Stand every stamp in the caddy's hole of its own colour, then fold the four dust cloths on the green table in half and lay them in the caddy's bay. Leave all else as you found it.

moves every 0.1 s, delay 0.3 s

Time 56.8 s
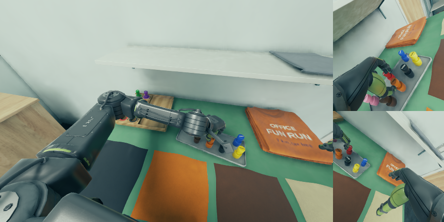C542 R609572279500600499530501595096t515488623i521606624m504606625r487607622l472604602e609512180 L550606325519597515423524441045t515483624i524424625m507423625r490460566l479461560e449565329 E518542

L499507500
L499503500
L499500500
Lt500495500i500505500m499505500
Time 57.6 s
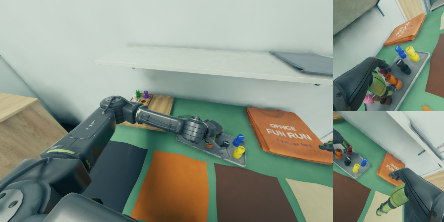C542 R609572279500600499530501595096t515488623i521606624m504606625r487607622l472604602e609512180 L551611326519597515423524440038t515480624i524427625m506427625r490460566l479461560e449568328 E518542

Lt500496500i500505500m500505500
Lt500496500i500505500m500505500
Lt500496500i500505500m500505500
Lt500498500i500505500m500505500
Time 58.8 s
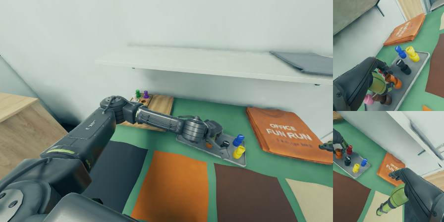C542 R609572279500600499530501595096t515488623i521606624m504606625r487607622l472604602e609512180 L551611326519597515423524440021t515472624i524437626m506436625r490460562l479461556e449568328 E518542

Lr500500497l500500498
Lt501489497l500500498
Lr500499498l500499498
L498499500t501488497
Lr499499498l500499499
Li499505499m499506498l500499499
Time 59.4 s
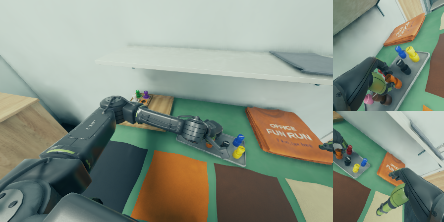C542 R609572279500600499530501595096t515488623i521606624m504606625r487607622l472604602e609512180 L551611326519597515423524440020t515472624i524438625m506436625r491460558l479460553e449568328 E518542

Lt501488497r499499499
Lt501487497r500498499l500499499
L499497500i499506498m500507497
L499492500e502493501
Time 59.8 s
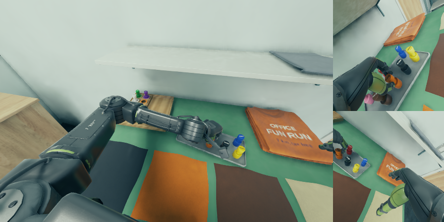C542 R609572279500600499530501595096t515488623i521606624m504606625r487607622l472604602e609512180 L550611326519597515423524441020t515472624i523438625m506436625r490459557l478459551e449568328 E518542

L499485500e501488502
L499481499e501487502
L499474500e501484502
L499470499e502481502
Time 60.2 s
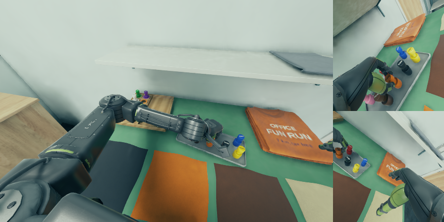C542 R609572279500600499530501595096t515488623i521606624m504606625r487607622l472604602e609512180 L550609326519597515423524440020t515472625i523438625m506436625r490457556l478458551e449567328 E518542

L496468501
L490471505500498500500
L482478511500496500500
L473489517500494500500
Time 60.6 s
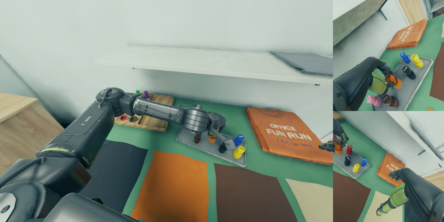C542 R609572279500600499530501595096t515488623i521606624m504606625r487607622l472604602e609512180 L550598326519597515423524441020t515472625i523438625m506437625r490457556l478458551e449560329 E518542

L467497521500493499500
L465500521500492499500t500487496m500506498e466500497
L465500521501492500500e469497495
L465500521501492500500
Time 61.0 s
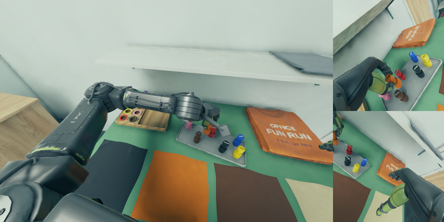C542 R609572279500600499530501595096t515488623i521606624m504606625r487607622l472604602e608512180 L541590331518597516428524435020t515472625i523438625m506437625r490457556l478458551e442555330 E518542

L465500522500492500500
L465501522500492500500
L466500522500492500500t501486496
L467502522501493500500
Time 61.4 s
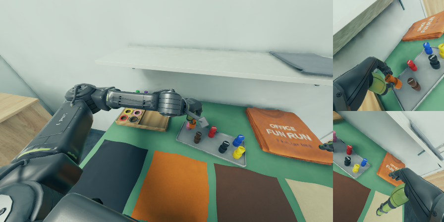C542 R610572279500600499530501595096t515488623i521606624m504606625r487607622l472604602e609512180 L524591342516597519437525426020t515472624i523438625m506436625r490457556l478458551e425556326 E518542

L469506524501493499500e475500489
L471510525501493499500
L471511526501493500500
L472511527501493500500
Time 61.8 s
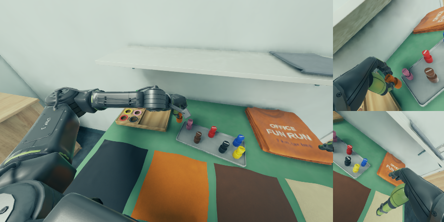C542 R610571279500600499530501595096t515488623i521606624m504606625r487607622l472604602e609512180 L510592352515596522446526420020t515472624i523438625m506436625r490457556l478458551e413556321 E518542

L472513527501493499500
L472513526501493499500
L472511526501493499500
L472509528501493500500e489500492
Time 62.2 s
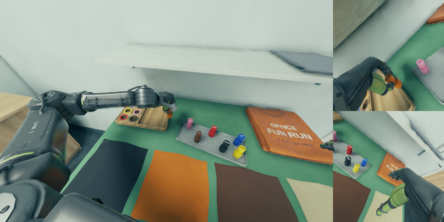C542 R610571279500600499530501595096t515488623i521606624m504606625r487607622l472604602e609512180 L498597364513596524455528415020t515472624i523438625m506436625r490457556l478458551e405559317 E518542

L473506529500493500500
L473503529500493500500
L473501530499493500500
L473499530499494500500
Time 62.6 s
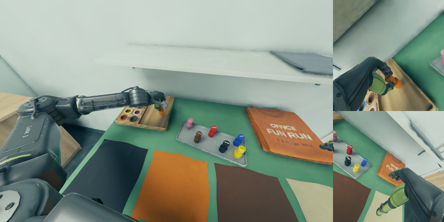C542 R610571279500600499530501595096t515488623i521606624m504606625r487607622l472604602e609513180 L487602374511596526463529412020t515472624i523438625m506436625r490457556l478458551e401561314 E518542

L473499530499494500500
L473500530500493501500
L475499530500493501500
L476499528499494500500e503495503
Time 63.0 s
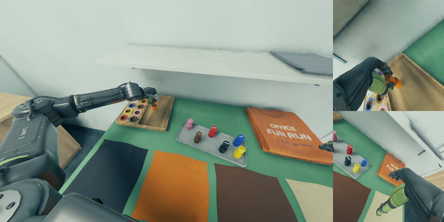C542 R610572279500600499530501595096t515488623i521606624m504606625r487607622l472604602e609512180 L474603389508596525473527407020t515472624i523438625m506436625r490457556l478458551e399560312 E518542

L477499526499494500500
L480499522500495500500
L484499518500496500500
L486500515500496501500
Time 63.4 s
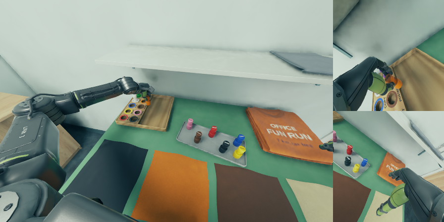C542 R609571279500600499530501595096t515488623i521606624m504606625r487607622l472604602e609512180 L463603401505597524482525405020t515472624i523438625m506436625r490457556l478458551e400558313 E518542

L489500512500497501500
L491499509500498500500
L495499505
L498499501
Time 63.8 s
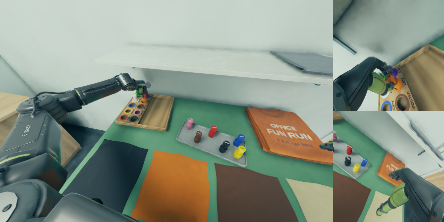C542 R610571279500600499530501595096t515488623i521606624m504606625r487607622l472604602e609512180 L456603408503597524487524404020t515472624i523438625m506436625r490457556l478458551e402559315 E518542

hold
hold
hold
hold
hold
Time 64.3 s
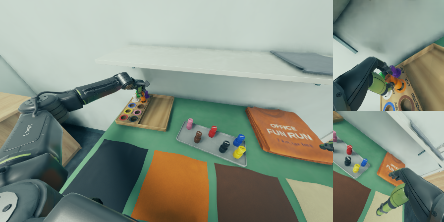C542 R610571279500600499530501595096t515488623i521606624m504606625r487607622l472604602e609512180 L455603409503597524488524404020t515472624i523438625m506436625r490457556l478458551e402559315 E518542

hold
L501499499499500501500
L501500500
L502500500498500502500
L502501500498500502500
L502500500
L500501500499500501500
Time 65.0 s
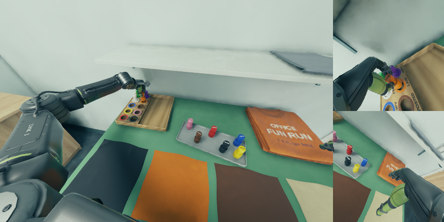C542 R610571279500600499530501595096t515488623i521606624m504606625r487607622l472604602e609512180 L455604409502598522487522403020t515472624i523438625m506436625r490457556l478458551e403559316 E518542

L499501499
L500501499
L500502499
L500503499
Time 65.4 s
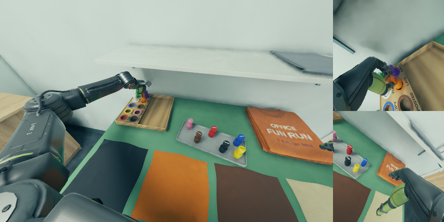C542 R610571279500600499530501595096t515488623i521606624m504606625r487607622l472604602e609512180 L456605410500598520487520403020t515472624i523438625m506436625r490457556l478458551e404559316 E518542

L500503499
L500504499
L500505500
L500505500
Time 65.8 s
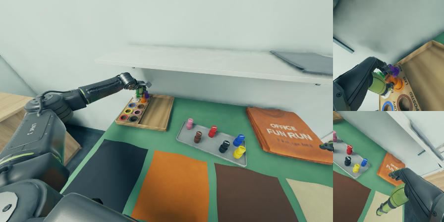C542 R610571279500600499530501595096t515488623i521606624m504606625r487607622l472604602e609512180 L456606409500598521487520403020t515472624i523438625m506436625r490457556l478458551e404559316 E518542

L500504499
L500504499
L499503499
L499502500
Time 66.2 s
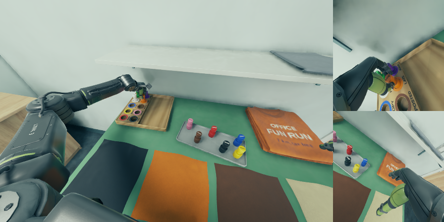C542 R610571279500600499530501595096t515488623i521606624m504606625r487607622l472604602e609512180 L456608410500598520487520403020t515472624i523438625m506436625r490457556l478458551e405560316 E518542

L500501500
L500501499
hold
L499501499
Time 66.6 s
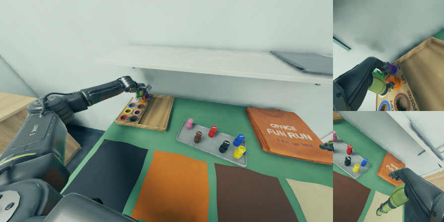C542 R610571279500600499530501595096t515488623i521606624m504606625r487607622l472604602e609512180 L456610410500598521487520403020t515472624i523438625m506436625r490457556l478458551e405561316 E518542

hold
L500499499
hold
hold
hold
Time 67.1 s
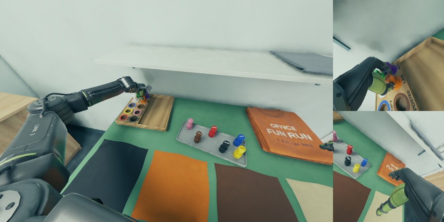C542 R610571279500600499530501595096t515488623i521606624m504606625r487607622l472604602e609512180 L456610410500598521487521403020t515472624i523438625m506436625r490457556l478458551e405561316 E518542

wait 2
Li500506498m500506498
Lt500494498i500503499m500503499
Lt500501500i500499500m500499500
Lt500502500i499497500m500498500
Lt500504500i499495500m500496500
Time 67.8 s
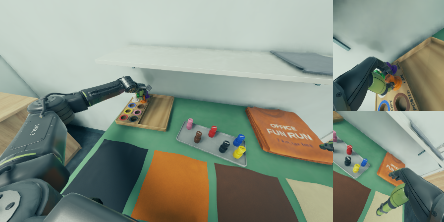C542 R610571279500600499530501595096t515488623i521606624m504606625r487607622l472604602e609512180 L456610410500598521487520403020t515472624i524438625m506436625r490457556l478458551e405561316 E518542

Lt500511500i500487500m500488500r500501502l500501502
Lt500509500r500501504l500501503
Lm500493500r500503505l501502506
Lm500499500r500501506l500501504
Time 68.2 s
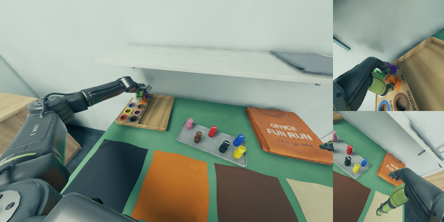C542 R610571279500600499530501595096t515488623i521606624m504606625r487607622l472604602e609512180 L456610410500598521487520403028t514476624i523433625m506432625r490457556l478458551e405561316 E518542

Ll500500503
Lr500499503l500500502
L500495499501500499500r500500502
L499490499503500498500r500500502
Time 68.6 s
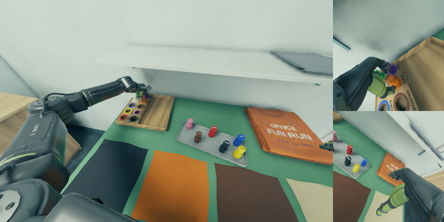C542 R610571279500600499530501595096t515488623i521606624m504606625r487607622l472604602e609512180 L456610410500598521487520403045t514483624i524423625m506423625r490460563l478460557e405561316 E518542

L499484499504500498500l501500501
L499479499505500498500r500500501
L499482499504500498500l500501501
Ll500501501
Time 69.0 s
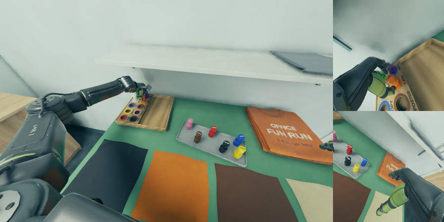C542 R610571279500600499530501595096t515488623i521606624m504606625r487607622l472604602e609512180 L456608409502597523487523404045t514484624i524423625m506423625r490459565l478460558e403560315 E518542

L500498499
hold
hold
L509499493500502500500
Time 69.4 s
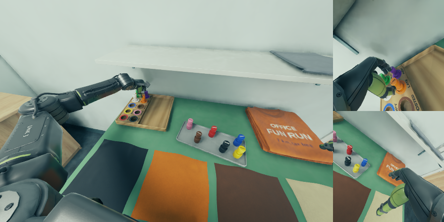C542 R610571279500600499530501595096t515488623i521606624m504606625r487607622l472604602e609512180 L456602410504596527488528405045t514484624i524423625m506423625r490460566l479461559e402560315 E518542

L524498484500505500500
L535498477500507500500
L537499475500507500500
L537499475500507500500e506500504
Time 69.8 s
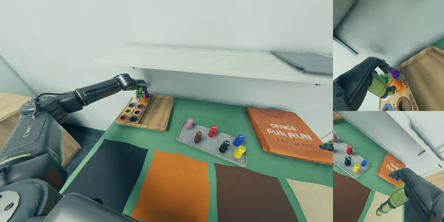C542 R610571279500600499530501595096t515488623i521606624m504606625r487607622l472604602e609512180 L461602406504596527484528405045t514484624i524423625m506423625r490460566l479461560e402560314 E518542

L537499476500507500500e509499506
L536499476500507500500e509498506
L537499476500508500500
L536498476500508500500
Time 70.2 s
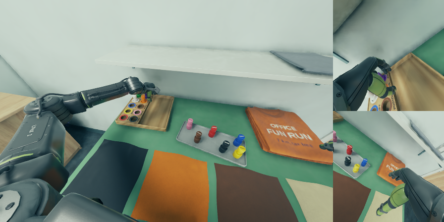C542 R610571279500600499530501595096t515488623i521606624m504606625r487607622l472604602e609512180 L477602396507596527474528407045t514484624i524423625m506423625r490460566l479461560e405560316 E518542

L536498476499507500500
L536499476499507500500
L536499476500507500500
L536499476500507500500e517501508
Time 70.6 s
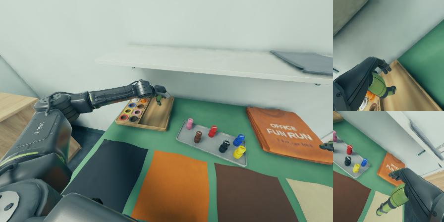C542 R610571279500600499530501595096t515488623i521606624m504606625r487607622l472604602e609512180 L493602386510596526464527411045t514484624i524423625m506423625r490460566l479461560e410561320 E518542

L536499476500507499500e521498509
L536498476500507500500e520501508
L536497476500507500500e523502508
L536497476500508500500e526499508
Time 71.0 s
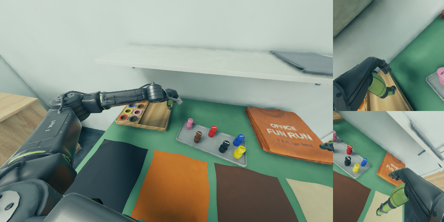C542 R610571279500600499530501595096t515488623i521606624m504606625r487607622l472604602e609512180 L510602376513596524455528415045t514484624i524423625m506423625r490460566l479461560e418561323 E518542

L535497476500507500500
L535497476499507500500
L536497476499507500500
L535496477500507500500
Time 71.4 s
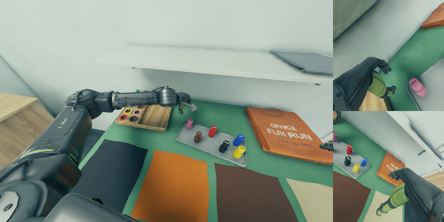C542 R609571279500600499530501595096t515488623i521606624m504606625r487607622l472604602e609512180 L526601366515596523446527420045t514484624i524423625m506423625r490460566l479461560e429562327 E518542

L535496476500507500500e530498503
L536497476500508500500e532497502
L535497477500508500500e531498501
L535497476499507500500e532498500
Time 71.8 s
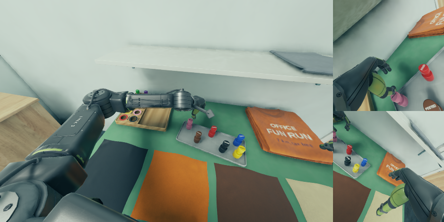C542 R609571279500600499530501595096t515488623i521606624m504606625r487607622l472604602e609512180 L540600357517596521439526426045t514484624i524423625m506423625r490460566l479461560e438562329 E518542

L535495476499507500500
L535496476500507500500
L535496476500507500500
L535497476500507500500
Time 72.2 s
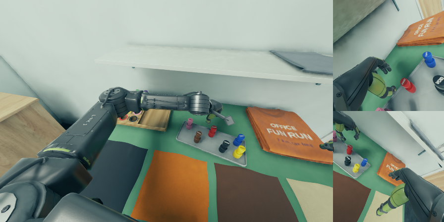C542 R609571279500600499530501595096t515488623i521606624m504606625r487607622l472604602e608512180 L556599347518597518430525433045t514484624i524423625m506423625r490460566l479461560e452560329 E518542

L534497477500507500500e531496492
L532497479500507500500e530495491
L529497481500506500500e528498490
L522503484500504500500e523502491
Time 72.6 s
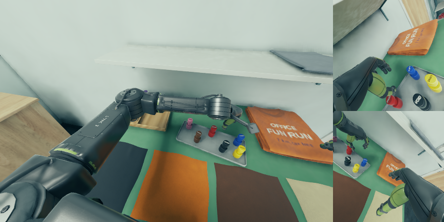C542 R609571279500600499530501595096t515488623i521606624m504606625r487607622l472604602e608512180 L574598336519597515423524442045t514484624i524423625m506423625r490460566l479461560e470560326 E518542

L514509489500503499500
L507515494
L502516498
L500517499
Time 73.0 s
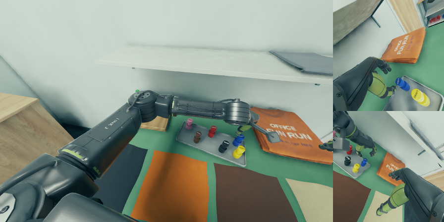C542 R609571279500600499530501595096t515488623i521606624m504606625r487607622l472604602e608512180 L585600329520597513419524447045t514484624i524423625m506423625r490460566l479461560e479561323 E518542

L499515499
L499512500
L499508500
L499504499
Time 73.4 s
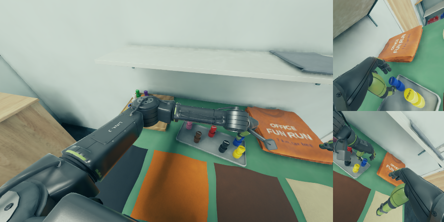C542 R609571279500600499530501595096t515488623i521606624m504606625r487607622l472604602e608512180 L586607328520597513418524447045t514484624i524423625m506423625r490460566l479461560e480565322 E518542

hold
hold
L498499500t501495500i500504500m500505500
hold
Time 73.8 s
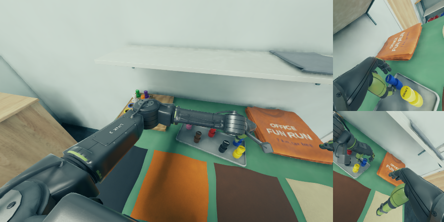C542 R609571279500600499530501595096t515488623i521606624m504606625r487607622l472604602e608512180 L586610328520597513419524447045t514484624i524423625m506423625r490460566l479461560e480567322 E518542

Li500504500m500505500
Lt500496500i500504500m500505500
Li500504500m500505500
Lt500497500i500504500m500505500
Lt500497500i500504500m500505500
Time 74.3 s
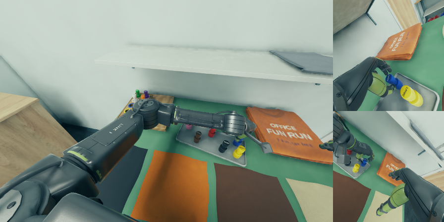C542 R609571279500600499530501595096t515488623i521606624m504606625r487607622l472604602e608512180 L586610328520597513418524447036t515479624i524428625m506429625r490460566l479461560e479567322 E518542

Lt500497500i500504500m500505500
Lt500496500i500504500m500505500
Lt500501500i500504500m501500500
Li500504500
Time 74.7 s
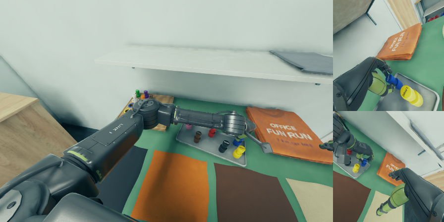C542 R609571279500600499530501595096t515488623i521606624m504606625r487607622l472604602e608512180 L586610329520597513418524447026t515475624i524433625m506436625r490460566l479461560e479567322 E518542

Li500504500m500500499
Lt500499500i500500501m500501499
Lt500493499i500501500m500504499r500500499l500500499
Lt501488498i499503499m500505499r500500497l501500497
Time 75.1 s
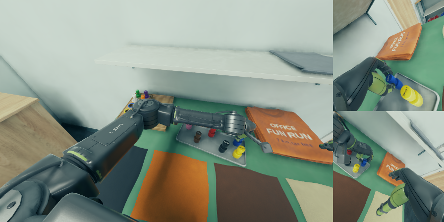C542 R609571279500600499530501595096t515488623i521606624m504606625r487607622l472604602e608512180 L586610329520597513419524447024t515476624i524438625m507436626r490460566l479461560e479567322 E518542

Li499504498
Lt500489498i499506498m499507498r500500497l501499497
Lr500500497l501500497
Lr500500497l500500498
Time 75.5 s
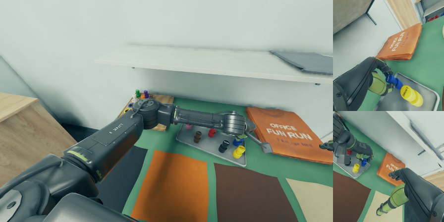C542 R609571279500600499530501595096t515488623i521606624m504606625r487607622l472604602e608512180 L586610329520597513419524447022t515474624i524438626m507437625r490460565l479461558e479567322 E518542

Lr500500497l500500498
hold
L499498499i499504499r500499497l500499498
L499494499
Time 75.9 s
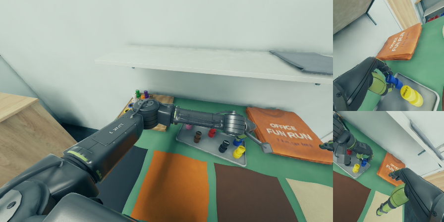C542 R609571279500600499530501595096t515488623i521606624m504606625r487607622l472604602e608512180 L586610329520597513418524447021t515474624i524439625m506438625r490460560l479461554e479567322 E518542

L500489500
L499485503t501488497r499499498l500499499
L498484508500499500500i500505498e500487502
L498487516500497500500t501487497m500506497l500499499
L498490525500495499500r500498499
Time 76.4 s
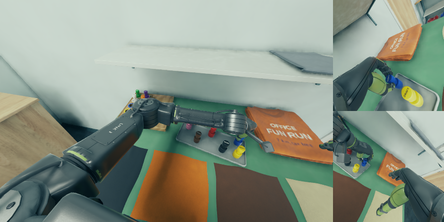C542 R609571279500600499530501595096t515488623i521606624m504606625r487607622l472604602e608512180 L586607329520597513418524448021t515474624i523439625m506438625r490459557l479460552e479565322 E518542

L497492532501494499500
L493495535501494499500
L484497530501494499500
L474498524501494499500
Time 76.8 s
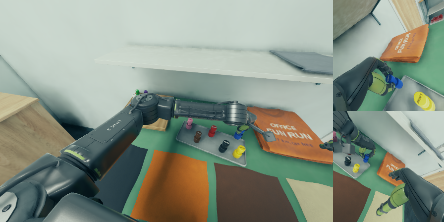C542 R609571279500600499530501595096t515488623i521606624m504606625r487607622l472604602e608512180 L585602337520597514421525443020t515474624i524439625m506439625r490457556l478458551e479562323 E518542

L467498519500494499500e472497510
L463499517500494499500
L463499515501495500500
L463499515501495500500t500486497m500507498
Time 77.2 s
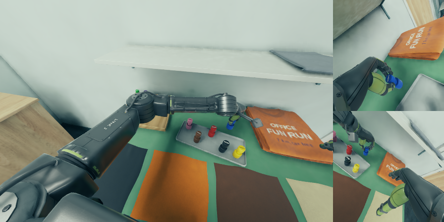C542 R609571279500600499530501595096t515488623i521606624m504606625r487607622l472604602e608512180 L579601348520596517426526438020t515474624i524439625m506439625r490457556l478458551e474562324 E518542

L464499516500494500500
L463500516500494500500
L463500516500495500500m500507497e468500502
L462499517500494499500e468499501
